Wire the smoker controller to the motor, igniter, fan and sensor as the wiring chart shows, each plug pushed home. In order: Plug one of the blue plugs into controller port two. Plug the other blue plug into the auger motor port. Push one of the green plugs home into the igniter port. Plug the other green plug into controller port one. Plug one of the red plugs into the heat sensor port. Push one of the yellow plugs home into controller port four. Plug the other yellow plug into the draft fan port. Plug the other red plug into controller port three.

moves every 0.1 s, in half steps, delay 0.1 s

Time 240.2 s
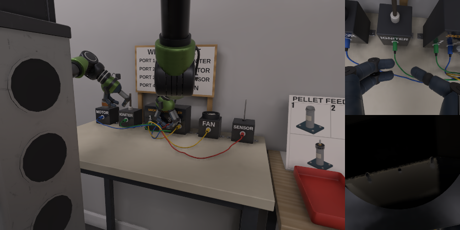C513 R495570488509599507588495453005t500490626i512512629m488512631e502507390 L441546494521585548593498462027t500522630i512479631m488479630e397514390

R505502513
R508502518
R510502524
R509502522
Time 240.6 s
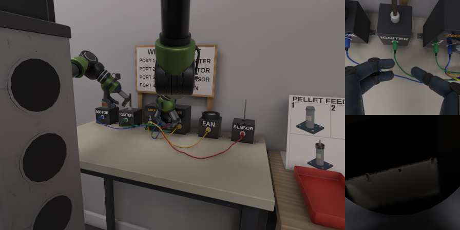C513 R495570488509599506588495453005t500490626i512513629m488512631e502506391 L440546493521585548593498462027t500522630i512479631m488479630e396514390

R508502518
hold
hold
hold
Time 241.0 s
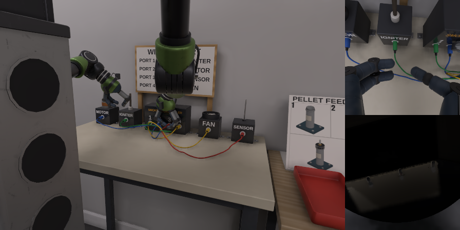C513 R495571489509599506588495453005t500490626i512513629m488512631e502506392 L440546493521585548593498462027t500522630i512479631m488479630e396514390

R503500507
R500500500
R500500496
R499502492
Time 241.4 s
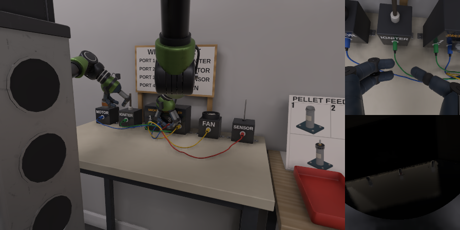C513 R495571489509599507588495453005t500490626i512513629m488512631e502506392 L440546493521585548593498462027t500522630i512479631m488479630e397514390

hold
hold
hold
hold
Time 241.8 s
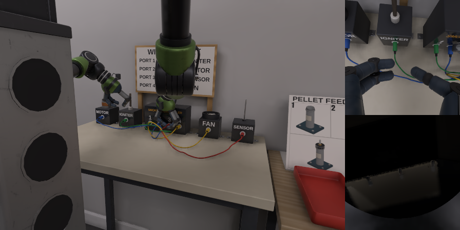C513 R495571489509599507588495453005t500490626i512513629m488512631e502507391 L441547494521585548593498462027t500522630i512479631m488479630e397514390

hold
Rt500516489i500484492
Rt500510493i500489495m500489492
Rt500499500i500499499m500500497
Rt500490503i500507501m500507499
Rt500489503i500508501m500509499
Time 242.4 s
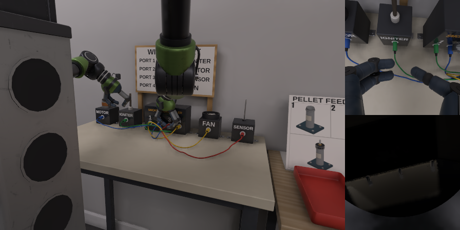C513 R495571489509599507588495453007t500489626i512513629m488513631e502506391 L441547494521585548593498462027t500522630i512479631m488479630e396514390

Rt500489503i500508502m500509500
Rt500495501m500504500
Rt500499500i500504501
R498496496i500504501m500499500
R495478487
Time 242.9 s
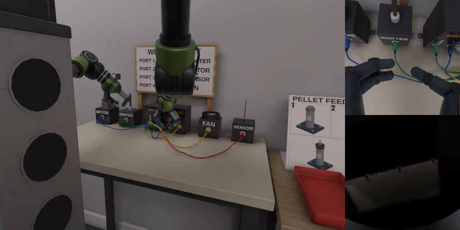C513 R495571488509599506588495453025t500478629i512519630m488521630e502507391 L440547494521585548593498462027t500522630i512479631m488479630e396514390

R490458476504500498500
R486448467513500495500i500500501
R485450463522498491500i500498500
R487462464532498489500
